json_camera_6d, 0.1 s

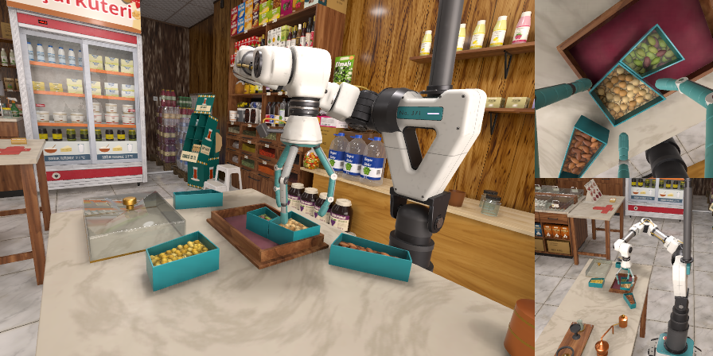R 61 71 595, -6 97 23, 46 -18 87, 101, tips 0 -57 199, 49 28 199, -49 28 199. Base. Camera 277, 6 -97 -23
{"arm": {"position": [0.061, 0.071, 0.595], "rotation": [-0.886, -0.158, 0.437, 0.461, -0.182, 0.869], "gripper": 0.101, "thumb": [0.000, -0.057, 0.199], "index": [0.049, 0.028, 0.199], "middle": [-0.049, 0.028, 0.199]}, "base": [0.000, 0.000, 0.000]}

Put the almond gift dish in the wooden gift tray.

{"arm": {"position": [0.073, 0.069, 0.590], "rotation": [-0.886, -0.159, 0.436, 0.460, -0.175, 0.871], "gripper": 0.097, "thumb": [0.000, -0.053, 0.199], "index": [0.047, 0.026, 0.199], "middle": [-0.046, 0.027, 0.199]}, "base": [0.000, 0.000, 0.000]}
